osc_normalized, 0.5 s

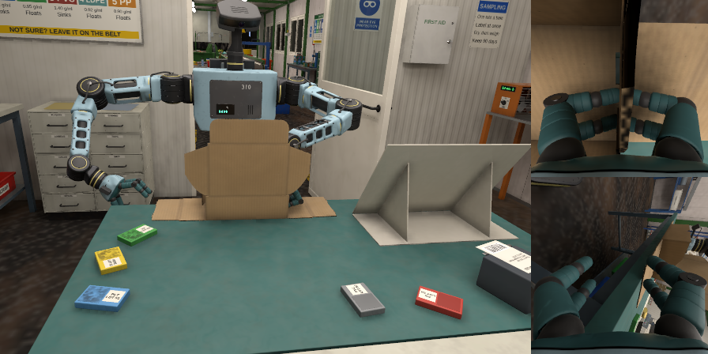R 364 -333 842, 17 84 -51, 1 52 86, 69, tips 19 -43 129, 19 43 129, -19 43 129, -19 -43 129. L 471 118 851, 1 0 -100, 3 100 0, 0, tips 18 7 105, 19 -5 103, -19 -7 102, -19 5 102. Base. Camera 1522 -133 1347, -93 17 -34, 16 99 4

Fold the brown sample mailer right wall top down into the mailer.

[0.037, 0.111, -0.248, 0.095, -0.012, -0.004, -0.24, 0.000, 0.000, 0.000, 0.000, 0.000, 0.000, 0.000, 0.000, 0.000, 0.000, 0.000, 0.000, 0.000, 0.000, 0.000, 0.000, 0.000, 0.000, 1.00, 0.000, 0.000, 0.000, 0.000, 0.000, 0.000, 0.000, 0.000, 0.000, 0.000, 0.000, 0.000, 0.000, 0.000, 0.000]
